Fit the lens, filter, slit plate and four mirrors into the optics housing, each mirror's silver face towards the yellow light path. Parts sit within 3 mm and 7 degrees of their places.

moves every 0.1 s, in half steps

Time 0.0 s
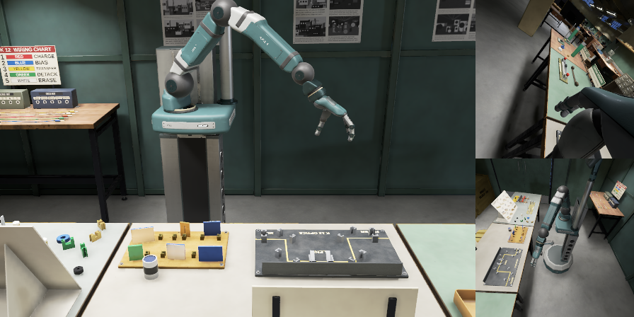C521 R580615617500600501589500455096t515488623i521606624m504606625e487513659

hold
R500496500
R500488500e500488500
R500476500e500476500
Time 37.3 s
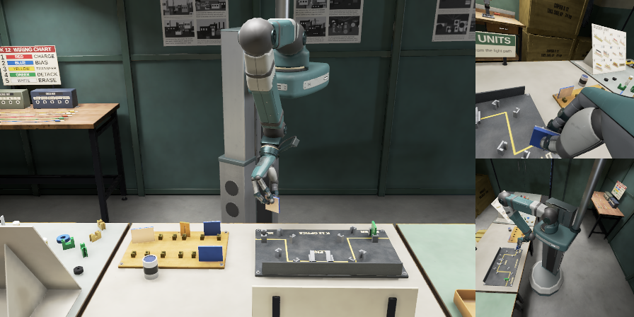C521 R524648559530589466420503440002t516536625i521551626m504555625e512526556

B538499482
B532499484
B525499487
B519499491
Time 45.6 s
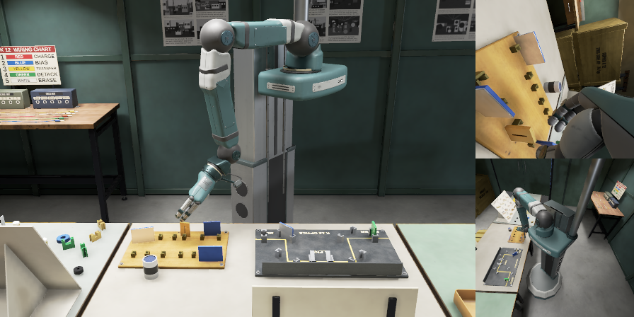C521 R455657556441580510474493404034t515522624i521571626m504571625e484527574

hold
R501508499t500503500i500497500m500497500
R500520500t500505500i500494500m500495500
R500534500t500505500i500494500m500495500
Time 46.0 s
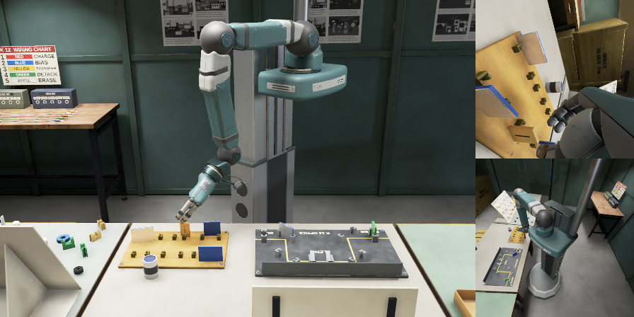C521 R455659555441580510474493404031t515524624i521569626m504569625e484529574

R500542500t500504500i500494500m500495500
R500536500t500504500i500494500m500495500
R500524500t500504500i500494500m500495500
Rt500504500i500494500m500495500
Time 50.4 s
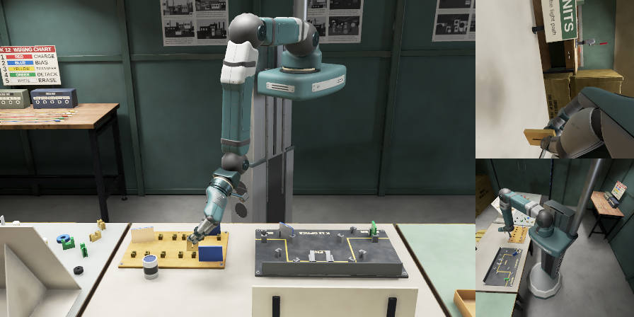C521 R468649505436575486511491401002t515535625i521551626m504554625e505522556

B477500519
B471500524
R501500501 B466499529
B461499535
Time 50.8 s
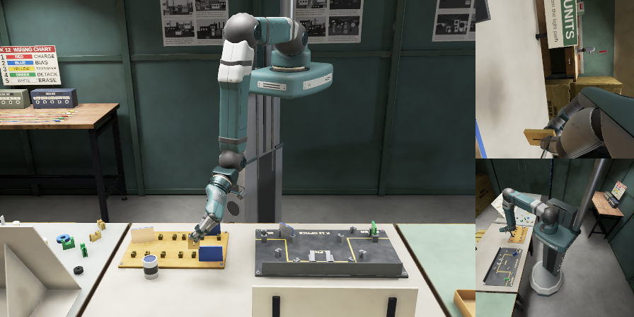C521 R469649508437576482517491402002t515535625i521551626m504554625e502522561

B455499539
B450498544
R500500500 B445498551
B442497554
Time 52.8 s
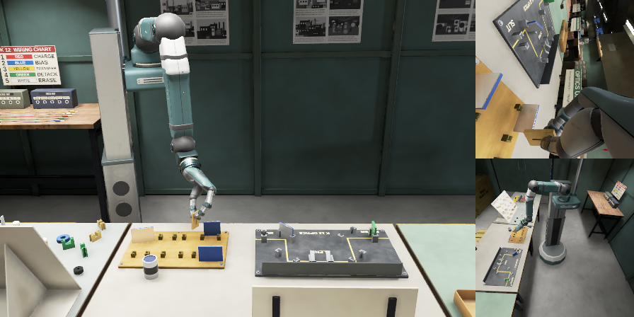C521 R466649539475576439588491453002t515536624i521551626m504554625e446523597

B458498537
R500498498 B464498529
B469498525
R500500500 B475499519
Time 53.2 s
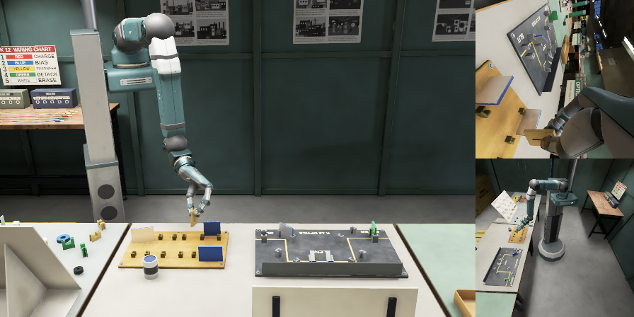C521 R465649542482576437593491463002t515536624i521551626m504554625e438522598

B482499512
R500500500 B488499507
B494499504
hold
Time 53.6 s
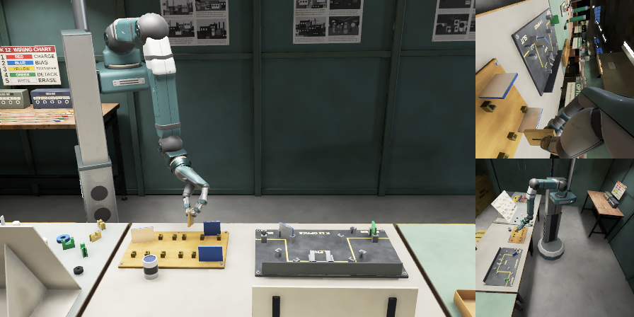C521 R462649542484576437593491466002t515536624i521551626m504554625e434523597

hold
hold
hold
hold
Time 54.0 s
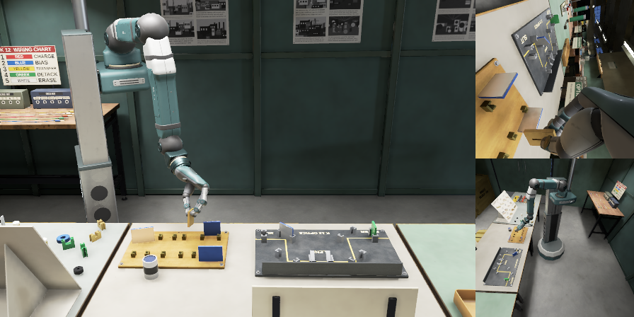C521 R463649542484576436593491466002t515536624i521551626m504554625e434523598

hold
hold
hold
hold
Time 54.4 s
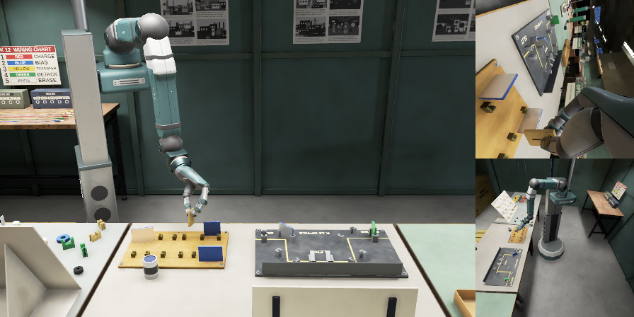C521 R463649542484576436594491466002t515536624i521551626m504554625e434523598

R510500503500498500500 B500500500
R522498505500496500500
R541498508500492500500
R562500510500490500500
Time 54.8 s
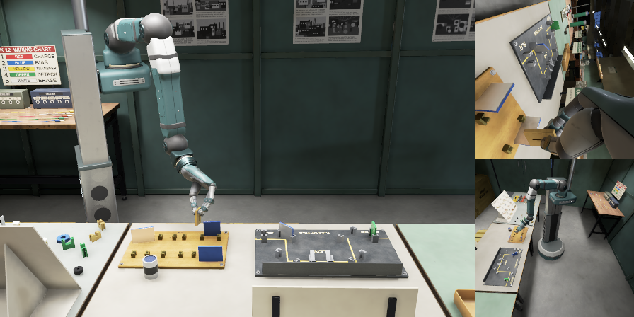C521 R470649543487576436595491470002t515536624i521551626m504554625e437523599

R581500514500486500500
R595500518500484500500
R600498520500484500500
R602498521500484500500
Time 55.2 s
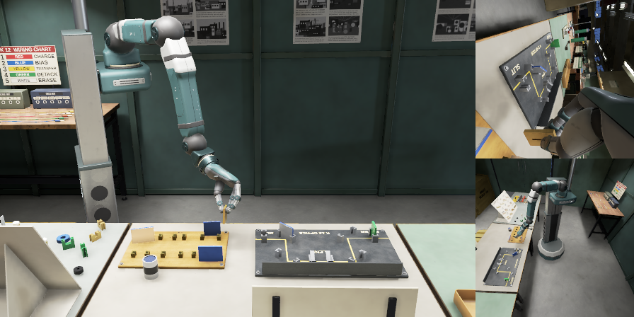C521 R488649546493576435598491480002t515536624i521551626m504554625e445525605

R602498521501484498500
R600500520501486498500
R589498517500486500500
R573498516498490499500
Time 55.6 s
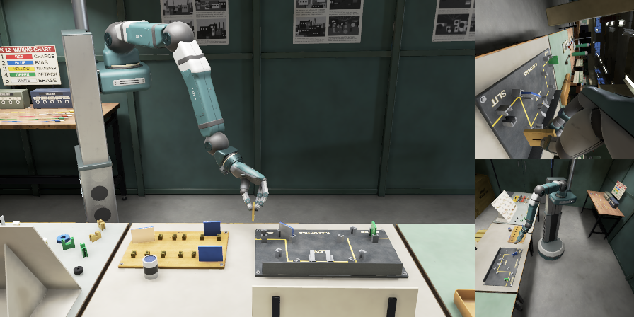C521 R511649550501576434599491492002t515536624i521551626m504554625e452530611

R550498513501492498500
R531500509
R515500507500498500500
hold
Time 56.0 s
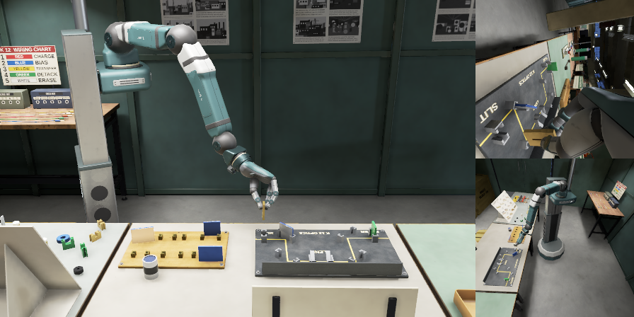C521 R517649551503576435599491494002t515536624i521551626m504554625e454532613

hold
hold
R501508498499502496500
R501520498500502494500
R501536498499502496500
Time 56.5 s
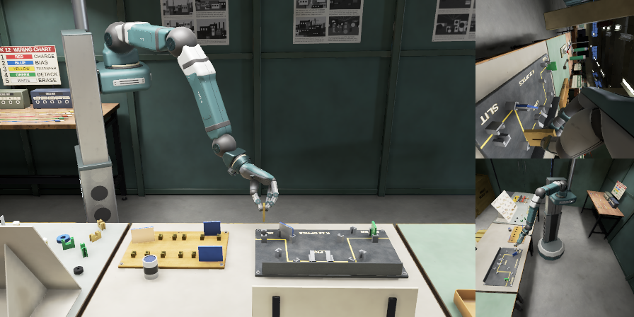C521 R517651551504575434599488493002t515536624i521551626m504554625e454535613

R500546500
R500540500
R500526500
R499512502
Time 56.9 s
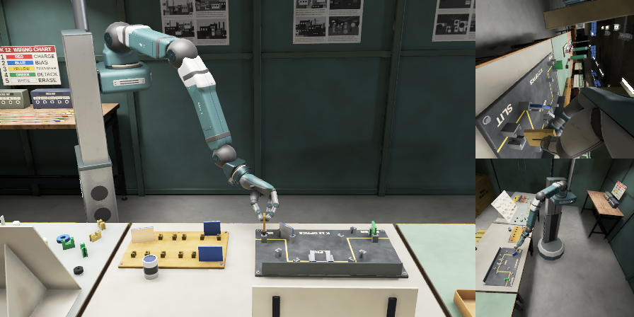C521 R517659551505575434599488493002t515536624i521551626m504554625e453544613

hold
hold
R500502500
R500506500501502498500
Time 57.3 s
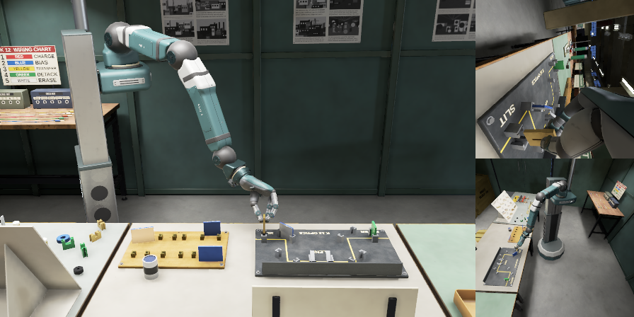C521 R517660551505575434599487493002t515536624i521551626m504554625e453544613

R500510500
R500510500
R499508502
R499506504
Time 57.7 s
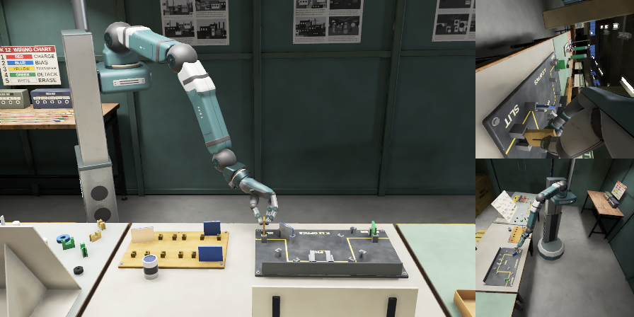C521 R517662551505575435599487492002t515536624i521551626m504554625e453547614

R501506502
R500508500
R499512496
R499516491
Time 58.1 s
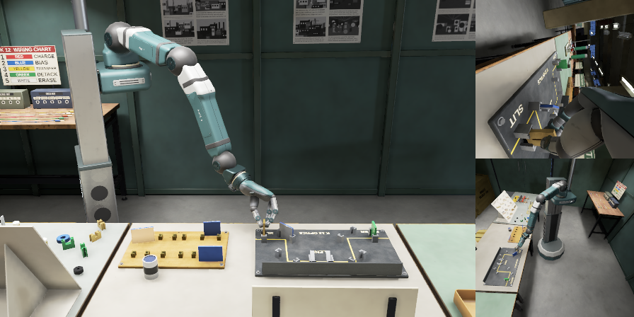C521 R517665551505575434599487492002t515536624i521551626m504554625e453549614

R500518494
R500518500
R500510500
hold
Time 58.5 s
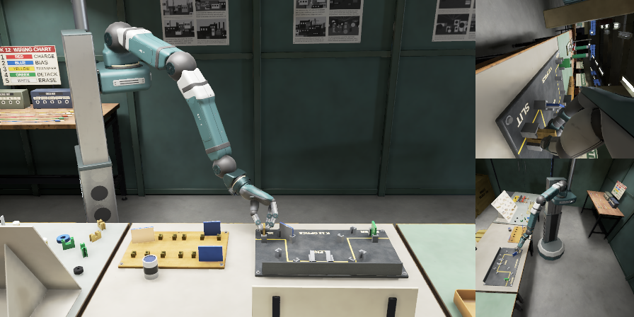C521 R517667550505575434599487492002t515536624i521551626m504554625e452553614

hold
hold
Rt501507498i500494498m500499500
Rt500502499i500498499
R500500500t500499500i500501500m500501500
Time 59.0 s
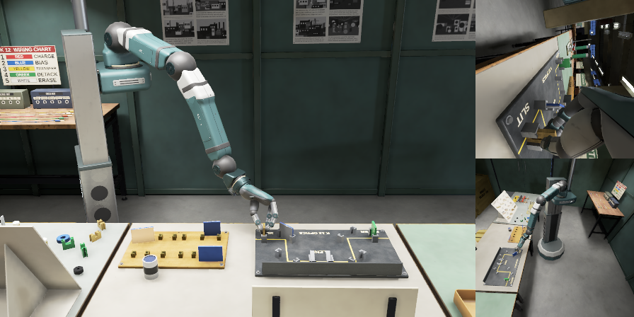C521 R517667550505575434599487492003t515535624i521551626m504555626e452553614

Rt500497500i500503500m500503500
Rt500495500i500505500m500506500
Rt501491500i499517500m500509500
Rt500495500i500512500
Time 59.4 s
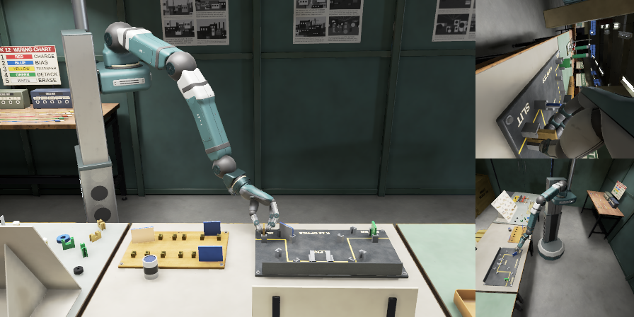C521 R517667550505575434599487492015t515530624i521559626m504561625e452553614

Rt500499500i500506499
Rt500502500m500501500
Ri500499500
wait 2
R500484500t500493500i500507500m500507500
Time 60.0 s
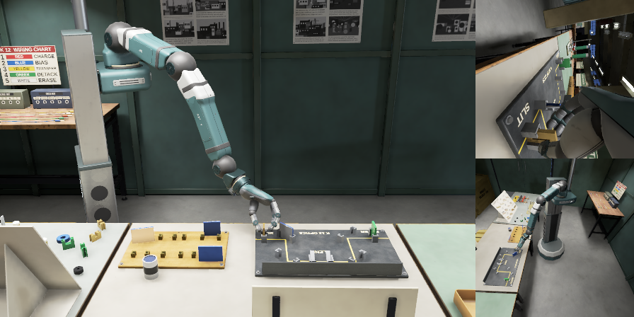C521 R517667550505575434599487492021t515529624i521565626m504564625e452553614

R500464500
R498444499502502499500t500495500
R493434496506506495500
R483448487511512491500
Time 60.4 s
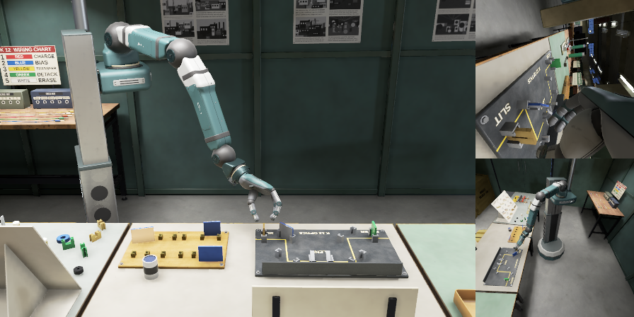C521 R516656550505576436598485490034t515523624i521571626m504571625e453541613

R473472479519522487500
R461488469527532479500
R453494463533538474500
R447496463536542471500
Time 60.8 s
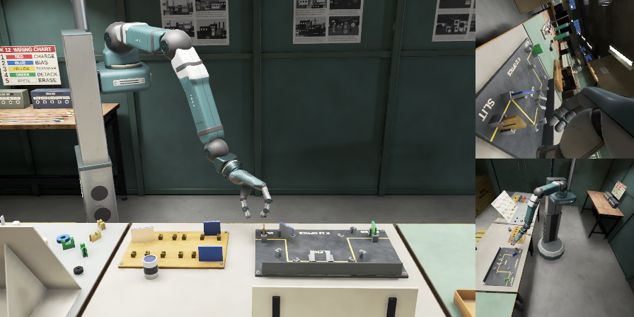C521 R508653545505587451590475465034t515522624i521572626m504571625e449535608

R443496460537546469500
R442496457535546467500
R441498459533546468500
R441500461533546468500
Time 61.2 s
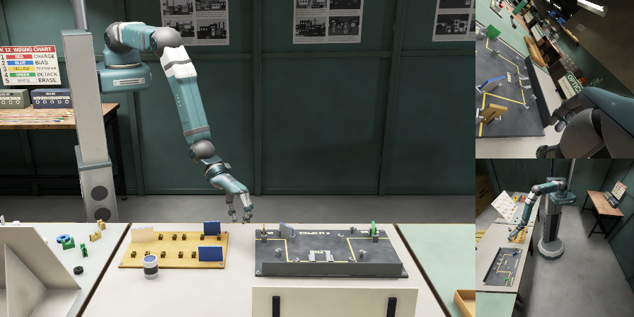C521 R497652537514595473565470430034t515522624i521572626m504571625e442533602

R439500460531548466500
R439498460529548465500
R439500460529548465500
R438502462528548464500
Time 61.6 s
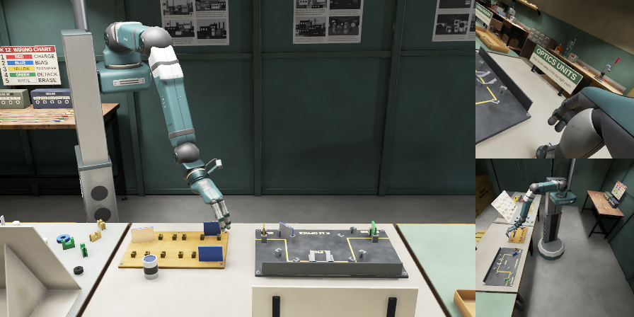C521 R484652529532594487526478406034t515522624i521572626m504571625e435532597

R440504465525546466500
R447516469521542471500
R456528474518534474500
R468530482512524483500
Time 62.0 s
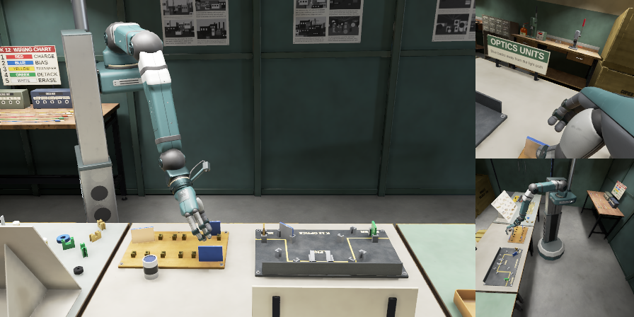C521 R474656523549586490492493401034t515522624i521572626m504571625e429536594

R478522489507514490500
R489512496504506495500
hold
R498502499500500500500
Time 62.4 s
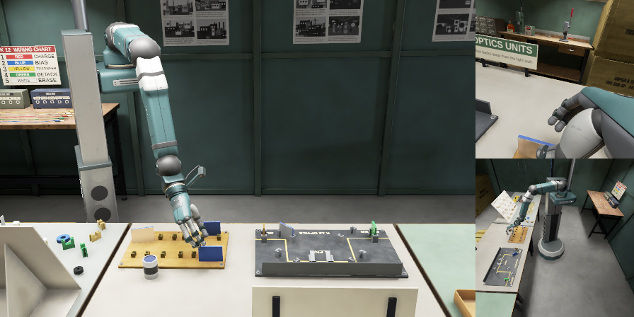C521 R471658521553584489485497401034t515522624i521572626m504571625e427539593

hold
R502502501t500505500i500494500m500495500
R513506498500498500500
R524516497500496500500t500505500i500494500m500495500
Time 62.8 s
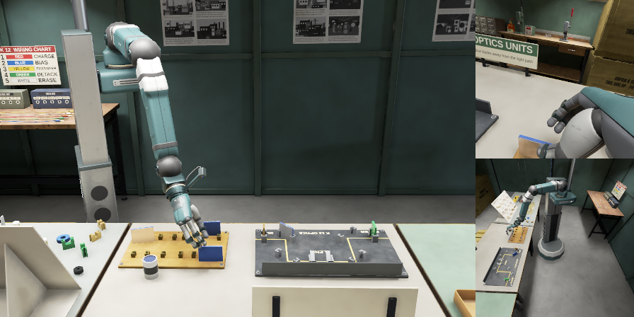C521 R472659521553584489485497401027t515526624i521567626m504568626e428541593

R522530496t500504500i500494500m500494500
R515538498500498500500t500504500i500494500m500495500
R506532500t500504500i500494500m500494500
R502522501t500504500i500494500m500494500
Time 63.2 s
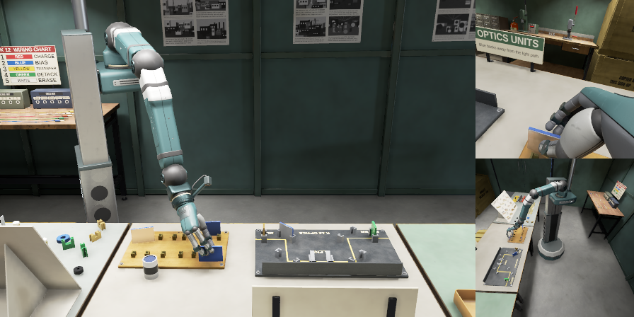C521 R476666521553584490487497401015t515531624i521560626m504561626e428549595

R500510500t500504500i500494500m500494500
Rt500504500i500493500m500494500
Rt500505500i500494500m500494500
Rt500505500m500495499
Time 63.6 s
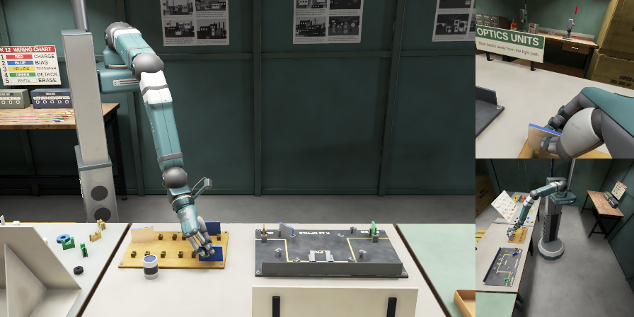C521 R476668521553584490487497401004t515535625i521553626m504554626e428551595

Rt500503499i500496498m500499499
Rt500507497i500494497m500499498
Rt501509496m500498498
R500500500t501509497i499494498m500497499
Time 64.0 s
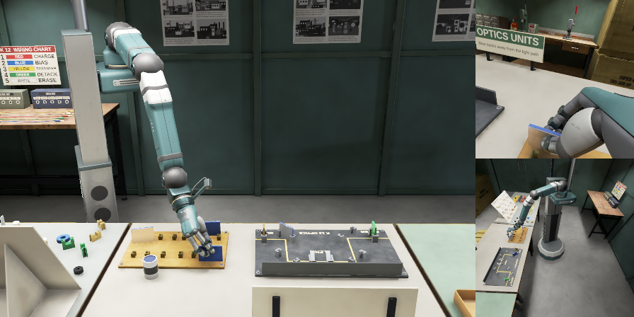C521 R476668521553584490487497401002t515536624i522552625m504554625e428551595

R500498500
R500486500
R500468500
R500444500
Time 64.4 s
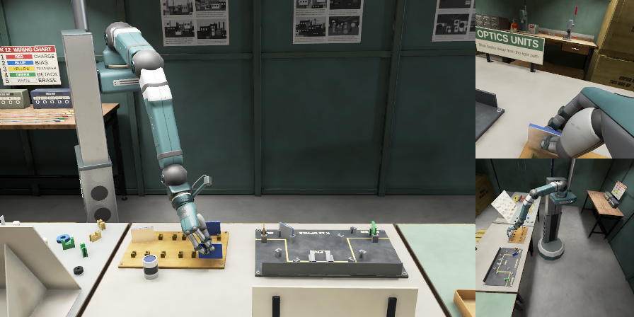C521 R476665521553584490487497401002t515536624i521552626m504553625e429547595

R498426501
R492428506
R485442514501502498500
R473466527502506494500
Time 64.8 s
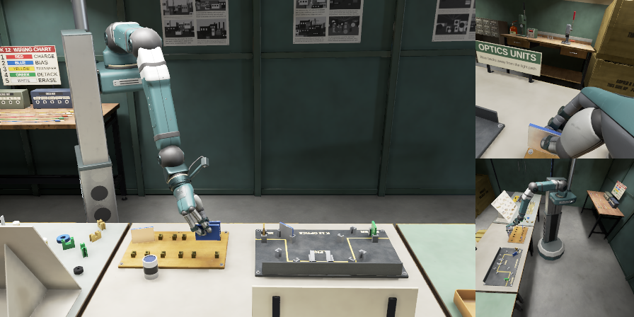C521 R474650522554584489486497401002t515536624i521552626m504553625e428531594

R459488540502510494500
R453498544502510492500
R456500541500510492500
R468502530
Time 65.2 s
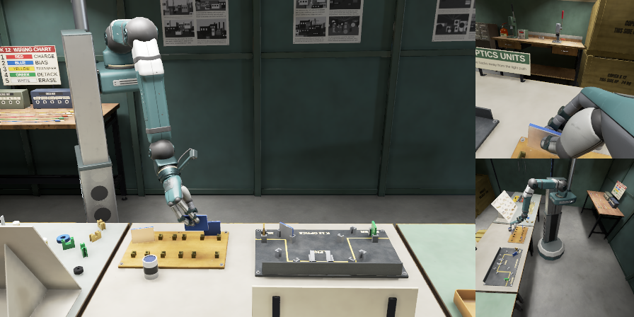C521 R466648530557581487479498402002t515536624i521552626m504553625e426525593

R480500519501504498500
hold
hold
hold
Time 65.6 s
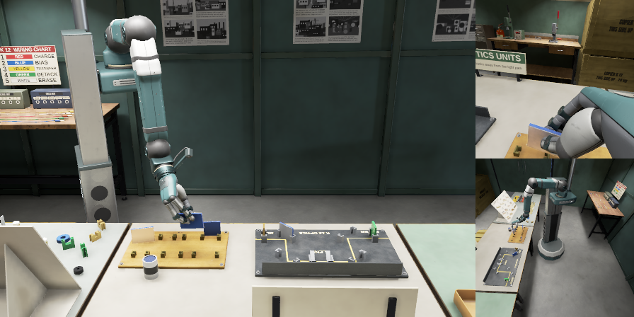C521 R462648533558580485476499403002t515536624i521552626m504553625e425524593

B501500499
B506500497
B513500493
B519500489
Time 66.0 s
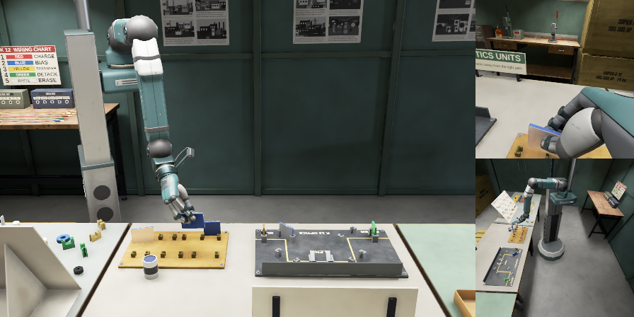C521 R463648533558580484475499403002t515536624i521552626m504553625e427524593

B525500485
B532500482
B538499479
B543499475
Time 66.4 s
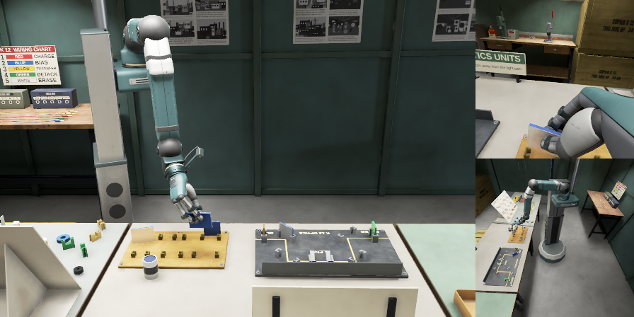C521 R469648533556580481469499405002t515536624i521552626m504553625e436524595

R500500500 B547499474
B552499471
B557498467
B561498465
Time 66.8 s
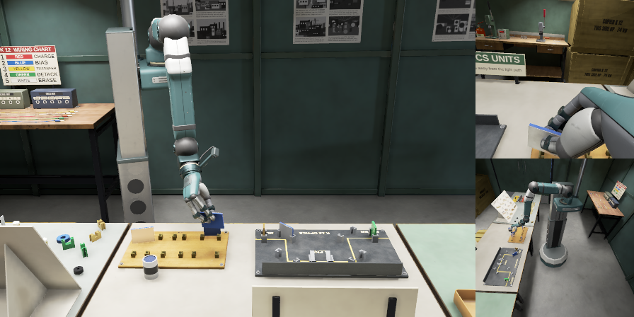C521 R478648533554580475460499408002t515536624i521552626m504553625e450524598

B564498465
R500500500 B566498463
R498500500 B568497461
B570497460
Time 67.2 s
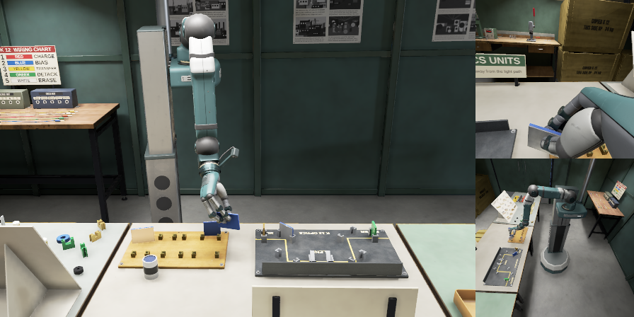C521 R490648532551580469450499414002t515536624i521552626m504553625e470524600

B572497461
B572497461
B571497460
B570497461
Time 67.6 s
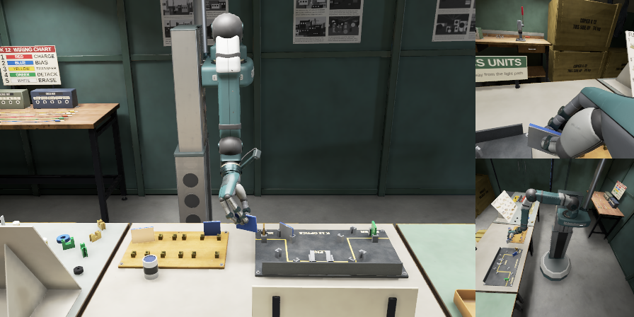C521 R503648529547580463439499421002t515536624i521552626m504553625e491524599

B569497462
B567497463
B565498464
B561498467
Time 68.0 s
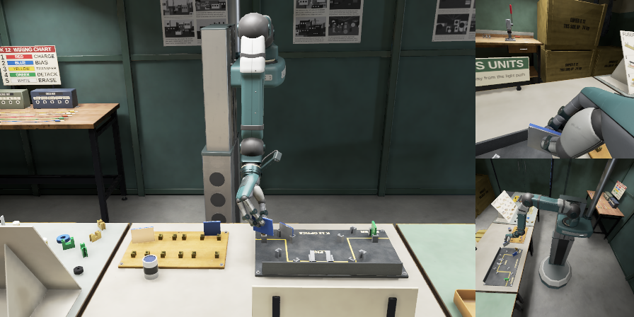C521 R515648525542580458431499428002t515536624i521552626m504553625e511524595

B557498467
B553498469
B549498473
B544499477
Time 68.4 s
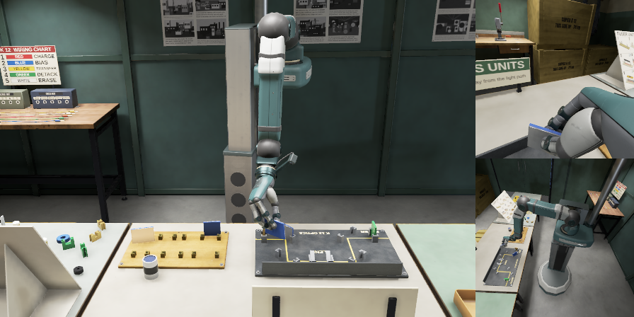C521 R521648521538580454425499434002t515536624i521552626m504553625e526524591

B539499480
B533499481
R500500500 B527499484
B520499490
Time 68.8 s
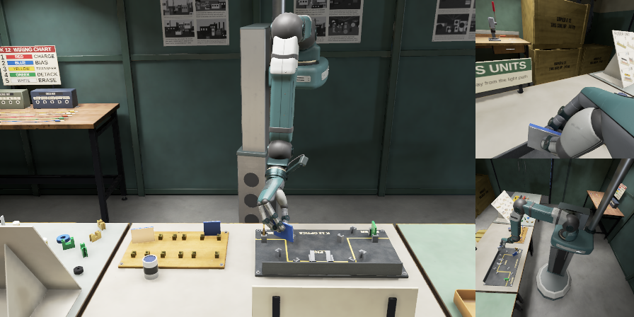C521 R528648518535580452421499439002t515536624i521552626m504553625e536524588

B514499493
B508499496
hold
hold
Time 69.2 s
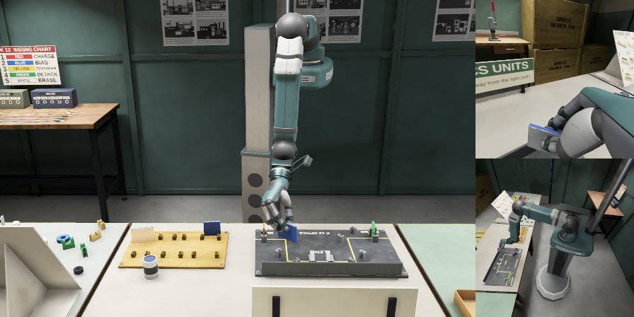C521 R530648517535580452420499440002t515536624i521552626m504553625e539524587

hold
hold
hold
hold
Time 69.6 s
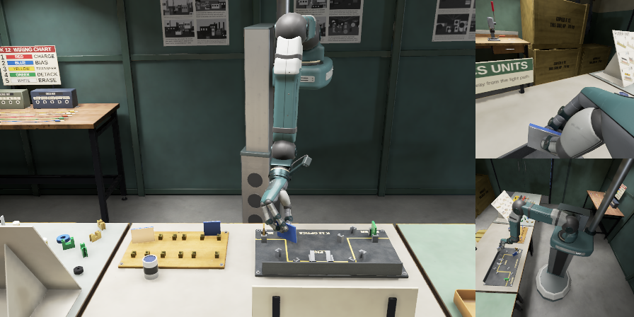C521 R529648517535580452420499440002t515536624i521552626m504553625e538524587

hold
hold
Rm501496498
hold
R502504504498500501500 B500500500
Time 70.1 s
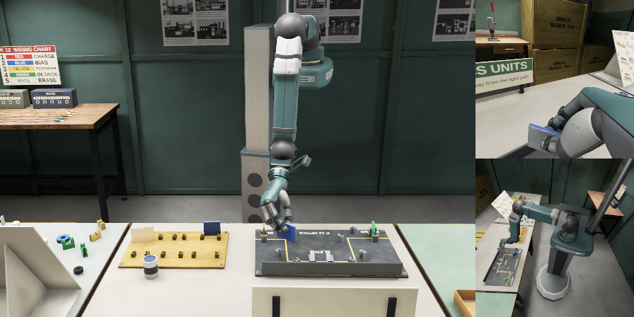C521 R529648517535580452420499440002t515536624i521552626m504553625e538524587

R506512510494498502500
R507526512493498503500
R504544509
R502548504
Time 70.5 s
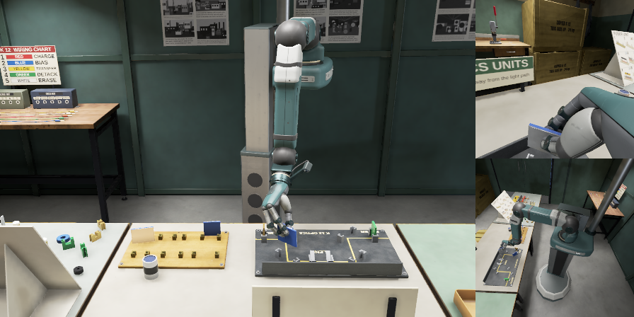C521 R530653519534579449421495439002t515536624i521552626m504553625e538530586

R500536500
R500522500
hold
hold
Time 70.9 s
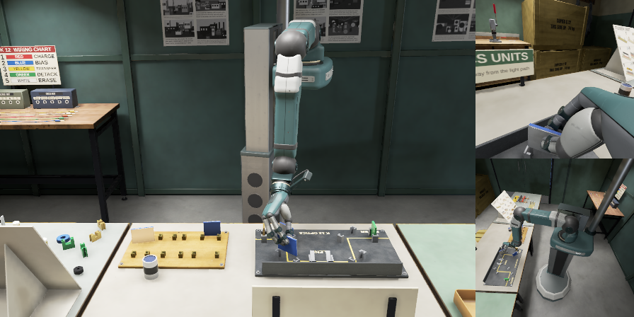C521 R530660519534579449421495439002t515536624i521552626m504553625e539536586

R498500501
hold
R500502500
R500506500501498502500
R502510499
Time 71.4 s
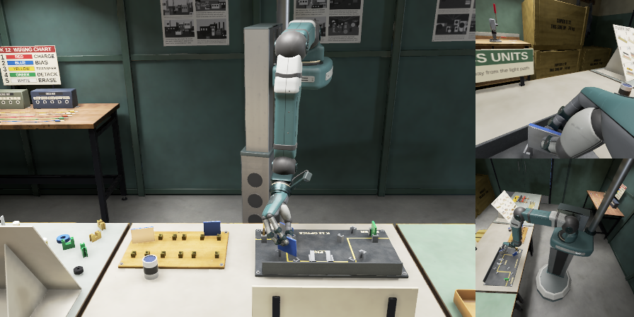C521 R530660519534579450421495439002t515536624i521552626m504553625e538537586

R500510500
R498510501
R496510502
R497510503
